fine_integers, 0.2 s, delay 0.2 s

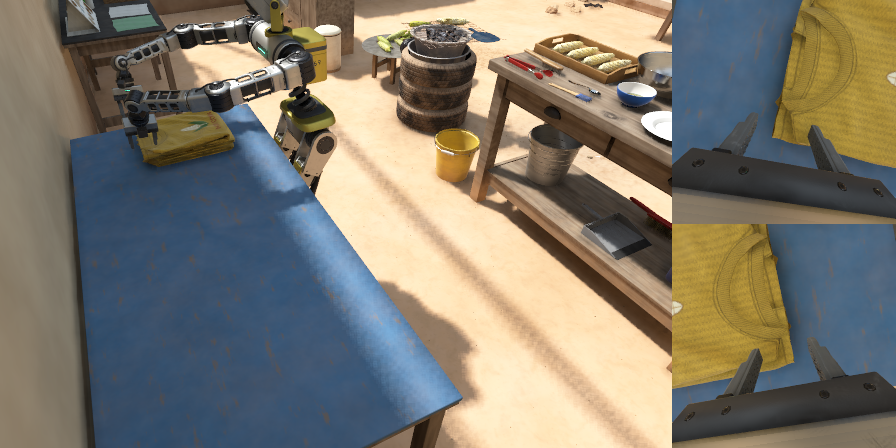R 607 -215 901, 7 36 -93, 100 -1 7, 63. L 608 7 900, 6 -36 -93, -100 1 -7, 70. Base. Camera 660 1676 1795, -35 -68 -65, -89 46 0
60709,-21457,90078,-20426,-20540,-4501,6326,60849,692,90020,20237,-20732,4457,7036,0,0,0

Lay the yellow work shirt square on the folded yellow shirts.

59853,-22086,94006,-20573,-20558,-4418,8026,60015,1341,94039,20260,-20767,4421,8036,-7,0,-1
